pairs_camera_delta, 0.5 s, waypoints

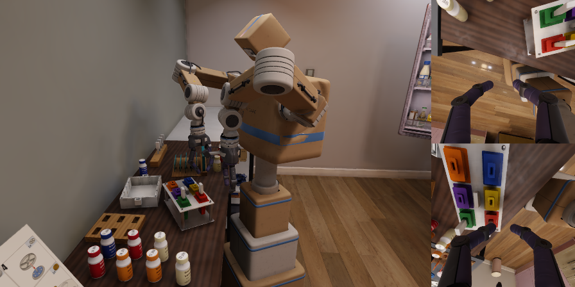R -51 106 1141, 12 98 18, 87 -19 45, 25, tips 0 -21 146, 0 20 146. L 45 142 946, 1 94 35, -24 -34 91, 34, tips 0 26 146, 0 -25 146. Base. Camera 683, -1 -94 -35

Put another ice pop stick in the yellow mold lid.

R: position x=-83 y=-53 z=+158 rotation rx=+0.3 ry=+31.3 rz=+11.6 grip=-1 thumb thumb_x=+0 thumb_y=-1 thumb_z=+0 index index_x=+0 index_y=+0 index_z=+0 | L: position x=+0 y=+0 z=+1 rotation rx=-0.1 ry=+0.0 rz=+0.0 grip=+1 thumb thumb_x=+0 thumb_y=+0 thumb_z=+0 index index_x=+0 index_y=+1 index_z=-1 | base forward=+0 left=+0 turn_left=+0.0
